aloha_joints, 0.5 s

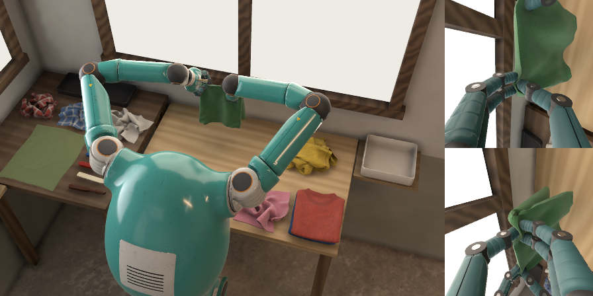R joints 129 61 -90 118 69 -66 -90, 554 -50 1069, 66 18 -73, -74 0 -68, 0, tips 0 -7 143, 12 9 145, -12 8 145. L joints 113 62 -70 119 66 -78 83, 555 69 1069, 66 -17 -73, -74 0 -67, 0, tips 0 6 143, 12 -9 146, -12 -9 145. Torso joints 431. Base. Camera -854 -470 2407, 63 21 -75, 30 -95 -2
[1.977, 1.077, -1.220, 2.069, 1.144, -1.356, 1.451, 0.00, 0.000, 0.006, 0.143, 0.012, -0.009, 0.146, -0.012, -0.009, 0.145, 2.260, 1.062, -1.567, 2.053, 1.204, -1.153, -1.569, 0.00, 0.000, -0.007, 0.143, 0.012, 0.009, 0.145, -0.012, 0.008, 0.145, 0.431, 0.000, 0.000, 0.000]

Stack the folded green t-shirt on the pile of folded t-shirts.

[1.978, 1.077, -1.220, 2.072, 1.144, -1.358, 1.453, 0.00, 0.000, -0.010, 0.134, 0.012, 0.005, 0.139, -0.012, 0.006, 0.138, 2.260, 1.065, -1.566, 2.057, 1.204, -1.153, -1.568, 0.00, 0.000, 0.010, 0.134, 0.012, -0.006, 0.138, -0.012, -0.007, 0.138, 0.431, -0.006, -0.012, 0.000]
